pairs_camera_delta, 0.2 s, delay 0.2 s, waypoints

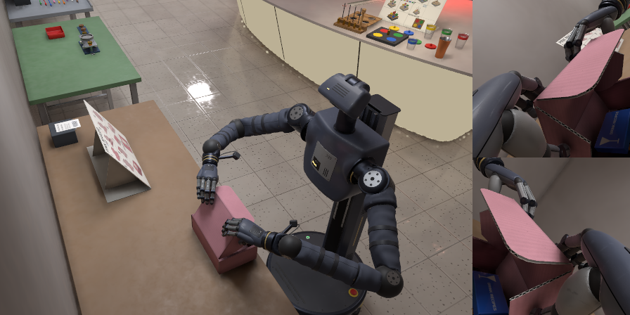R -94 158 1498, -5 100 1, -1 1 -100, 68, tips 14 3 124, 21 87 126, 4 86 125, -12 87 122, -27 89 109. L -5 264 1375, -57 38 73, 65 75 12, 55, tips 13 -12 125, 21 -82 125, 4 -81 126, -13 -77 122, -27 -80 110. Base. Camera 2045, 3 -77 -64

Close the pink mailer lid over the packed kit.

R: position x=+10 y=+11 z=+16 rotation rx=-3.4 ry=-6.1 rz=-6.0 grip=-2 thumb thumb_x=+3 thumb_y=+1 thumb_z=+0 index index_x=+0 index_y=-1 index_z=+0 middle middle_x=+0 middle_y=+0 middle_z=+0 ring ring_x=+0 ring_y=+0 ring_z=+0 little little_x=+0 little_y=+0 little_z=+0 | L: position x=+10 y=+11 z=+18 rotation rx=+1.8 ry=+4.8 rz=+7.5 grip=+1 thumb thumb_x=+2 thumb_y=+0 thumb_z=+0 index index_x=+0 index_y=+1 index_z=+0 middle middle_x=+0 middle_y=-1 middle_z=+0 ring ring_x=+0 ring_y=+0 ring_z=+0 little little_x=+0 little_y=+0 little_z=+0 | base forward=-1 left=+0 turn_left=+0.0
